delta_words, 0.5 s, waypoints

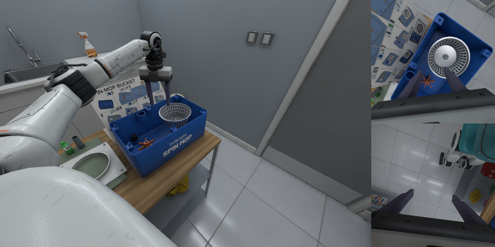R 378 248 -64, 0 100 0, -83 0 56, 128. L -124 344 565, 0 100 1, 99 1 -13, 70. Base. Head 34 40. Camera 569, 0 65 76, 100 0 0

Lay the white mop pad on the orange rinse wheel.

R left 1 up 1 away 1 tipaway 0 L left 2 tipaway 0 B460495645
